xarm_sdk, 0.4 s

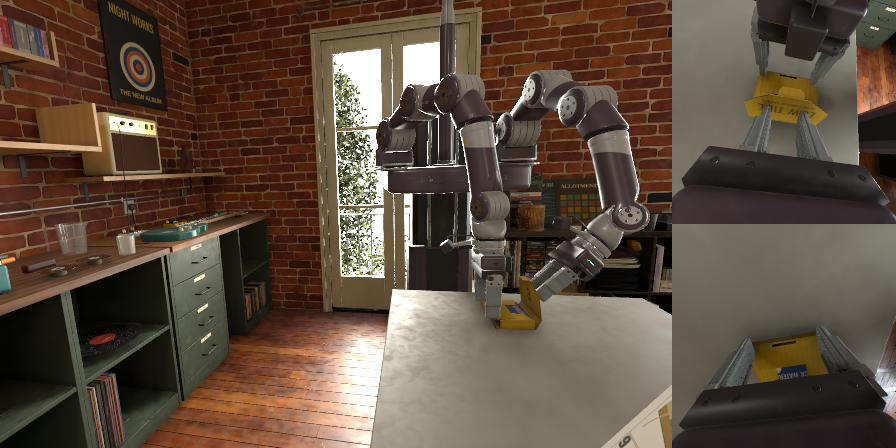R 434 -26 893, 1 0 -100, -100 9 -1, 87. L 446 79 928, -6 -70 -71, -100 9 -1, 36. Base. Camera 1190 -309 1211, -98 -7 -16, -7 100 -4
right.set_servo_cartesian([434.4, -26.2, 893.1, -179.7, 0.3, -95.4])
right.set_gripper_position(784)
left.set_servo_cartesian([446.3, 78.9, 928.4, -179.5, -45.0, -95.8])
left.set_gripper_position(326)
base.move(0.0, 0.0, 0.0)

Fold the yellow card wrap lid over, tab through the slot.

right.set_servo_cartesian([433.2, -27.0, 883.4, -179.5, 0.2, -95.5])
right.set_gripper_position(785)
left.set_servo_cartesian([443.1, 38.1, 922.2, -179.6, -48.2, -95.7])
base.move(0.0, 0.2, 0.0)
